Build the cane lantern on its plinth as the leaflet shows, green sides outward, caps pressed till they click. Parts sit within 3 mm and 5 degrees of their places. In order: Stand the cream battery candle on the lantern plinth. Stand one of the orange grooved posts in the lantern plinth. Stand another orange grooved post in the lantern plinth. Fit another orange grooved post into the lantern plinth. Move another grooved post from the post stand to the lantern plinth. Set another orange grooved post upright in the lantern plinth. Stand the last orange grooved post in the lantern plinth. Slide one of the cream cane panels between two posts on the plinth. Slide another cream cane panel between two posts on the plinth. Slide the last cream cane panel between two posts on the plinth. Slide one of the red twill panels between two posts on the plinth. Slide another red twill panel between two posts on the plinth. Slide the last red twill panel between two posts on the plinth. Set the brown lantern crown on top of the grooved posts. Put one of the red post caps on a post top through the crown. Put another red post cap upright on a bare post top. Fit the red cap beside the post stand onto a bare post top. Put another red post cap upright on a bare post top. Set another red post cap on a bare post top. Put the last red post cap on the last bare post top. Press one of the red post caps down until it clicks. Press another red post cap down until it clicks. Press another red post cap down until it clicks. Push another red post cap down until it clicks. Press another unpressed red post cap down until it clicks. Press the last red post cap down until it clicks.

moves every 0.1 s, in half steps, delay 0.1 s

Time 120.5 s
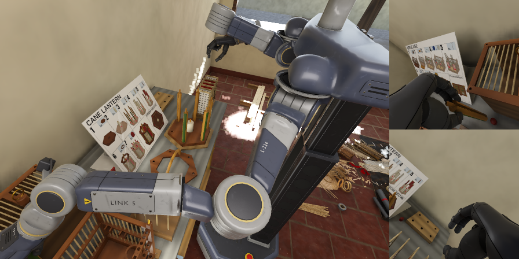C541 R532602518464593505407464510030t515524624i524570625m506569625r490540566l479539560e527545465 L417634292493600502586505551013t514468624i523438625m506441625r490457556l478458551e523584297

L505520511
L507508521
L509502527
L508498529499500498500
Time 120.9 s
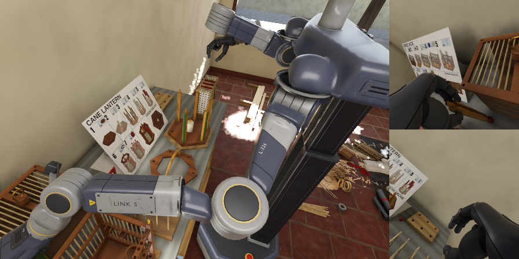C541 R532602518464593505407464510030t515524624i524570625m506569625r490540566l479539560e527545465 L418638295492600502586505551013t514468624i523438625m506441625r490457556l478458551e524585297

L508498529
L509498531
L511498530
L511496530
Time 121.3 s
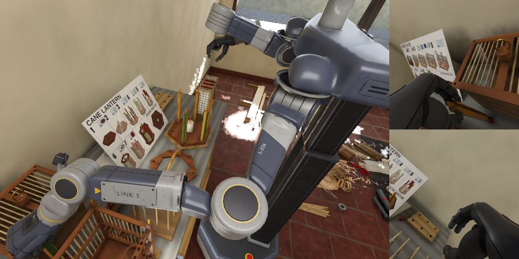C541 R532602518464593505407464510030t515524624i524570625m506569625r490540566l479539560e527545465 L419638302493600502586505551013t514468624i523438625m506441625r490457556l478458551e524586297

L509496531499500498500e494494502
L509496531e493492503
L508496529
R503500501 L508498529
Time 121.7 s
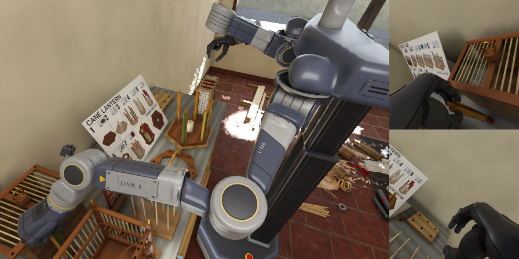C541 R532602518464593505407464510030t515524624i524570625m506569625r490540566l479539560e527545465 L421638308494600502586504551013t514468624i523438625m506441625r490457556l478458551e523585297

L508498518
L505498507
Lm500506497
hold
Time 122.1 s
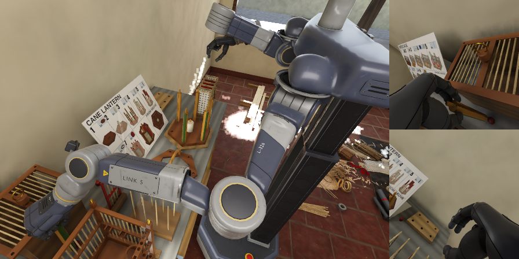C541 R532602518464593505407464510030t515524624i524570625m506569625r490540566l479539560e527545465 L421638310494600502586504551013t514468624i523438625m506441625r490457556l478458551e523585298

L502496504
L505496513499500498500
L508496523
L509498527
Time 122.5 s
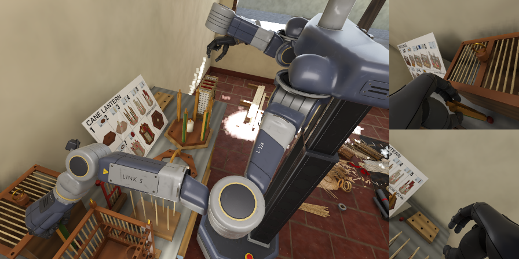C541 R532602518464593505407464510030t515524624i524570625m506569625r490540566l479539560e527545465 L422638312495600501586504551013t514468624i523438625m506441625r490457556l478458551e523585298

L510498528
L509498527
L509498527499500498500
L509498527e489490505
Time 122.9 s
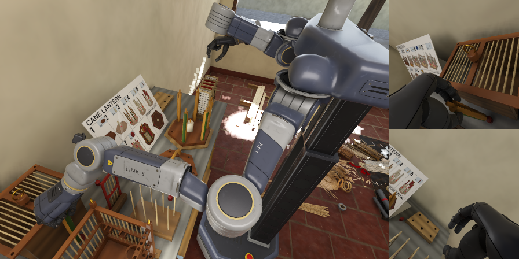C541 R532602518464593505407464510030t515524624i524570625m506569625r490540566l479539560e527545465 L423638318496600501586503551013t514468624i523438625m506441625r490457556l478458551e522586299

L508496529e488494507
L508496529499500498500e491500508
L510498528e491502508
L509498527e492498506
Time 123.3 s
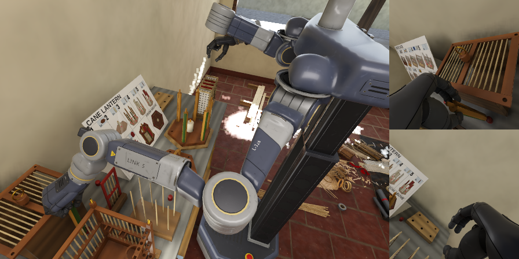C541 R532602518464593505407464510030t515524624i524570625m506569625r490540566l479539560e527545465 L425638324497600501586503551013t514468624i523438625m506441625r490457556l478458551e520585300

L508498525
hold
L504498505
L503498501501500497500
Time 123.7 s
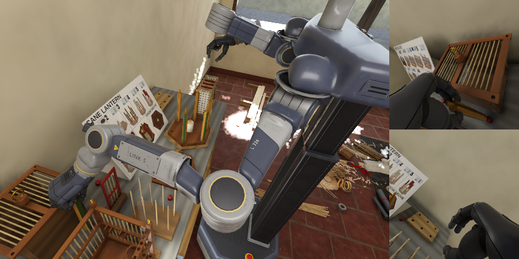C541 R532602518464593505407464510030t515524624i524570625m506569625r490540566l479539560e527545465 L425638327497600501586503551013t514468624i523438625m506441625r490457556l478458551e519585300

hold
hold
L506498515
L509498527
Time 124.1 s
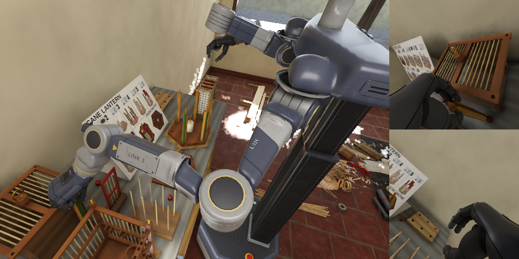C541 R532602518464593505407464510030t515524624i524570625m506569625r490540566l479539560e527545465 L425638327498600501586501551013t514468624i523438625m506441625r490457556l478458551e519585301

L511498532
L511498530
L511498530
L511496530502502499500
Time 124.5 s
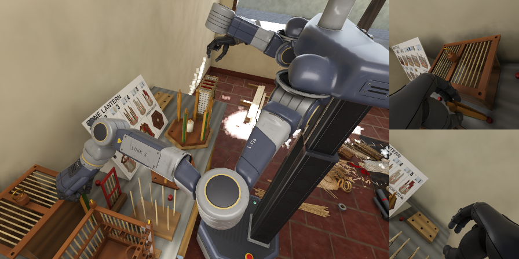C541 R532602518464593505407464510030t515524624i524570625m506569625r490540566l479539560e527545465 L427638334498600501586501551013t514468624i523438625m506441625r490457556l478458551e518586302

L511496530
L510498528e489496509
L510498528e487494510
L510498528
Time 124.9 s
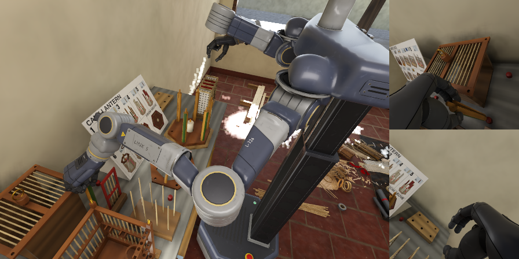C541 R532602518464593505407464510030t515524624i524570625m506569625r490540566l479539560e527545465 L429638341498600502586501550013t514468624i523438625m506441625r490457556l478458551e515586304

L508498518
hold
L503498501
hold
hold
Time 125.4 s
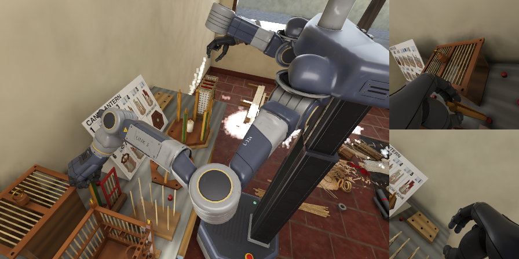C541 R532602518464593505407464510030t515524624i524570625m506569625r490540566l479539560e527545465 L430638344498600502586501550013t514468624i523438625m506441625r490457556l478458551e515586305

hold
L505498513
L509498527501500497500
L511498532
L511498532499500498500
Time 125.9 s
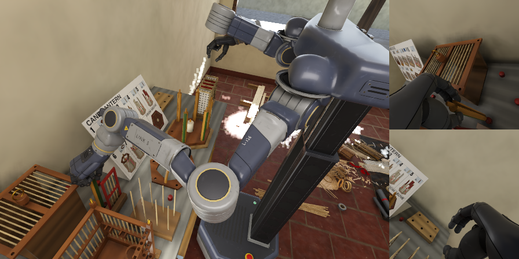C541 R532602518464593505407464510030t515524624i524570625m506569625r490540566l479539560e527545465 L430638346499600502586500550013t514468624i523438625m506441625r490457556l478458551e514586306

L511498530
L511498530e485496515
L511498530501500497500e485494515
L511498530
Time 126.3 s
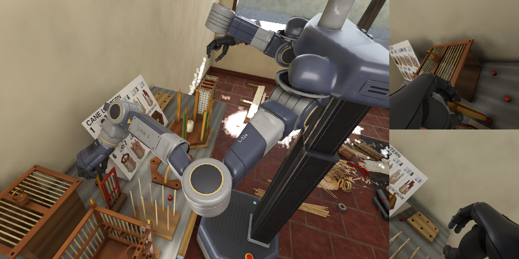C541 R532602518464593505407464510030t515524624i524570625m506569625r490540566l479539560e527545465 L432638354500600502586499550013t514468624i523438625m506441625r490457556l478458551e510586309

L511498530
L510498528499500498500
L505498513
L501498497
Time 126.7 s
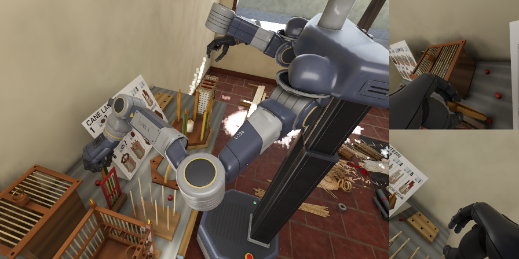C541 R532602518464593505407464510030t515524624i524570625m506569625r490540566l479539560e527545465 L434638359502600502586497550013t514468624i523438625m506441625r490457556l478458551e509586312

hold
hold
L502498499
hold
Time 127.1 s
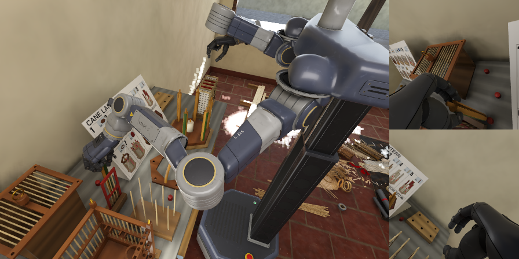C541 R532602518464593505407464510030t515524624i524570625m506569625r490540566l479539560e527545465 L434638359502600502586497550013t514468624i523438625m506441625r490457556l478458551e509586312

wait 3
L504498498
hold
L502500499
hold
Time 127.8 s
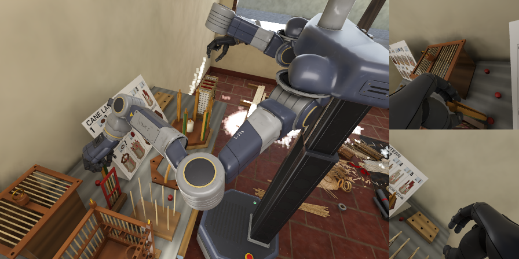C541 R532602518464593505407464510030t515524624i524570625m506569625r490540566l479539560e527545465 L434638359502600502586497550013t514468624i523438625m506441625r490457556l478458551e509586311

L503498501
L503488501
L503474501
L503460501
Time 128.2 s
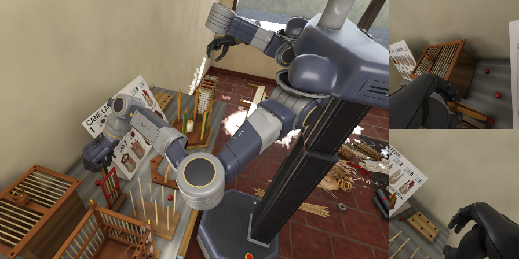C541 R532602518464593505407464510030t515524624i524570625m506569625r490540566l479539560e527545465 L434637359502600502586497550013t514468624i523438625m506441625r490457556l478458551e509586311

L503452501e490472502
L485448506498504501500e484466509
L457448516495512504500e470464528
L434456528488526507500
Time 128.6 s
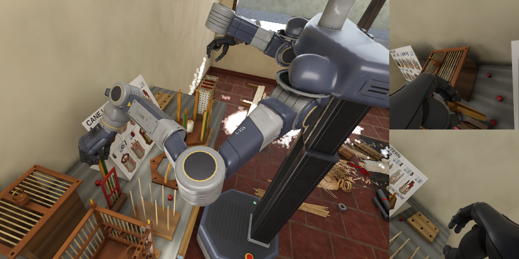C541 R532602518464593505407464510030t515524624i524570625m506569625r490540566l479539560e527545465 L432628359502600502587498549013t514468624i523438625m506441625r490457556l478458551e507581312

L420468532481540512500
L415476534481548517500
L415478534482550519500e478486535
L423490528486540517500e481494536
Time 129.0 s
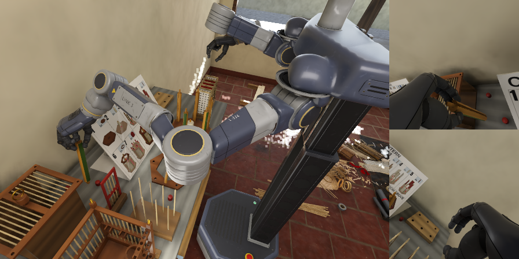C541 R532602518464593505407464510030t515524624i524570625m506569625r490540566l479539560e527545465 L415621365493599491597509524013t514468624i523438625m506441625r490457556l478458551e500576320

L436508518491526515500e483504536
L456524508495514509500
L477528501500506504500
L493522499
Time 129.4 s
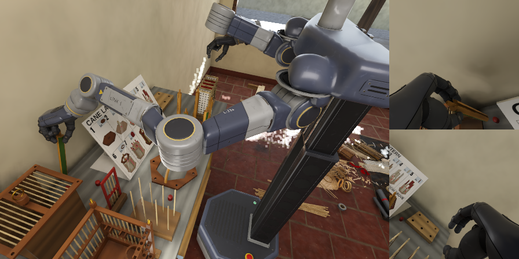C541 R532602518464593505407464511030t515524624i524570625m506569625r490540566l479539560e527545465 L399622370482597485598519501012t514468624i524438625m506443624r490457556l478458551e497576327

L501510497
hold
hold
Lt501489497m500503499
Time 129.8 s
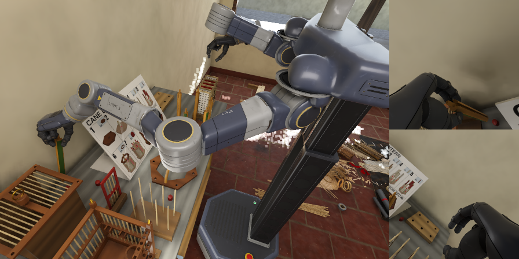C541 R532602518464593505407464510030t515524624i524570625m506569625r490540566l479539560e527545465 L399625369481597486598519501012t514468624i524438625m506443624r490457556l478458551e497577327

L502508499501498502500
L500524496502496504500
L499536492502494504500
L496540491
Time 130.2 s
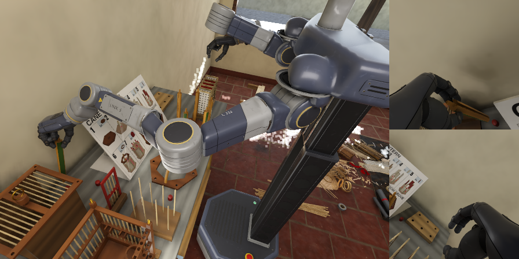C541 R532602518464593505407464510030t515524624i524570625m506569625r490540566l479539560e527545465 L398628369480597487598521503012t515467624i524437625m506442625r490457556l478458551e497580327

L495538493
L496534495
L502526499
L511516506
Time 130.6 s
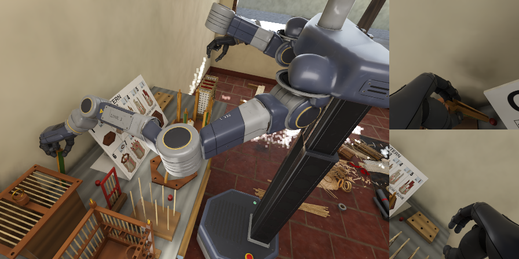C541 R532602518464593505407464510030t515524624i524570625m506569625r490540566l479539560e527545465 L397637367480597487598521504012t515467624i524437625m506442625r490457556l478458551e498584329

L518506512504500500500e501500497
L523500514508500499500
L527496512507500497500
L527498512507502497500
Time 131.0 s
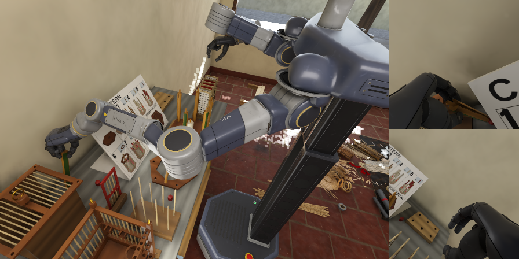C541 R532602518464593505407464510030t515524624i524570625m506569625r490540566l479539560e527545465 L399638369480597489598521505012t515467624i524437625m506442625r490457556l478458551e498584327

L519498509506502499500
L510498504504500498500
L506496504
hold
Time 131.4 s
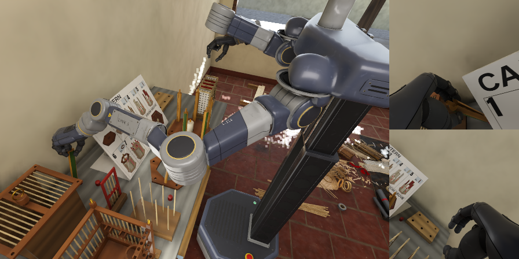C541 R532602518464593505407464510030t515524624i524570625m506569625r490540566l479539560e527545465 L403638371481598494598519505012t515467624i524437625m506442625r490457556l478458551e500585325

hold
hold
L512498503503500501500
L521498508506500499500
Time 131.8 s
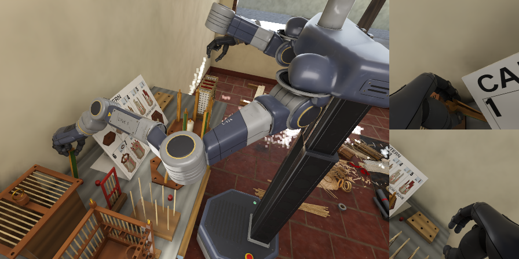C541 R532602518464593505407464510030t515524624i524570625m506569625r490540566l479539560e527545465 L404638372482598494598519505012t515467624i524437625m506442625r490457556l478458551e500586325

L524498510508500499500
L521498508508498499500
L522498510506498499500
L519498509506500499500
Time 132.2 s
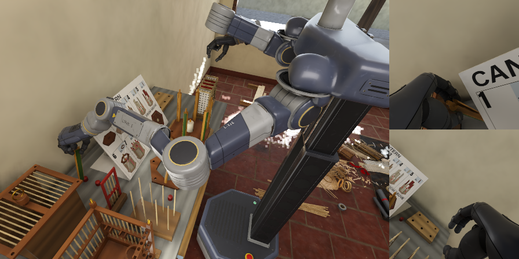C541 R532602518464593505407464510030t515524624i524570625m506569625r490540566l479539560e527545465 L408638374482598499598518507012t515467624i524437625m506442625r490457556l478458551e502587322

L510498502
L501498497
L498498496
hold
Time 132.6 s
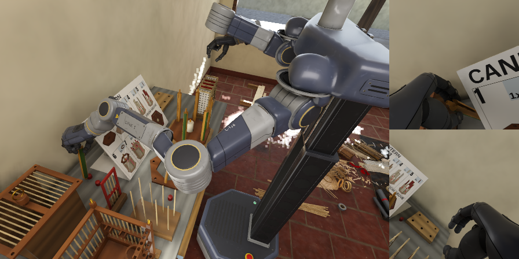C541 R532602518464593505407464510030t515524624i524570625m506569625r490540566l479539560e527545465 L409638375482598502598517507012t515467624i524437625m506442625r490457556l478458551e503588321

hold
hold
L506482499
L509464501e497478493
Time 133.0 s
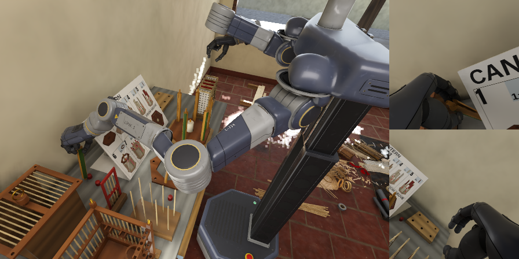C541 R532602518464593505407464510030t515524624i524570625m506569625r490540566l479539560e527545465 L409637375482598502598517507012t515467624i524437625m506442625r490457556l478458551e503587321

L513450499500502500500
L520446496499506498500
L549456483499516498500
L585472470501526497500e553496425
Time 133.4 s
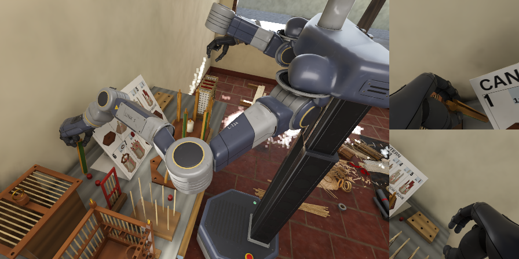C541 R532602518464593505407464510030t515524624i524570625m506569625r490540566l479539560e527545465 L413628374483599502598517503012t515467624i524437625m506442625r490457556l478458551e503583318

L610486462501534497500e575500411
L620494464498542496500e588502415
L624500484498550494500e585500429
L619500508499558494500e571494448
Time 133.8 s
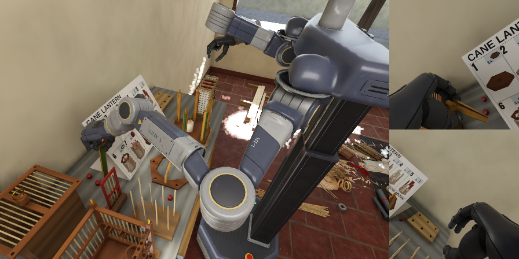C541 R533602518464593505407464510030t515524624i524570625m506569625r490540566l479539560e527545465 L436625367486599505596515476012t515467624i524437625m506442625r490457556l478458551e519583300

L602500539499562494500e541486469
L581498563498562494500
L561500578496564495500
L549500584496564495500
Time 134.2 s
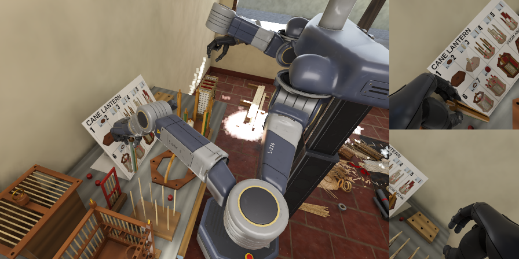C541 R532602518464593505407464510030t515524624i524570625m506569625r490540566l479539560e527545465 L457625376492599508576511436012t515467624i524437625m506442625r490457556l478458551e529581293

L539500588496564495500
L533498588497564497500e437504551
L531498589497562497500e433504561
L531498593496562500500e429502574
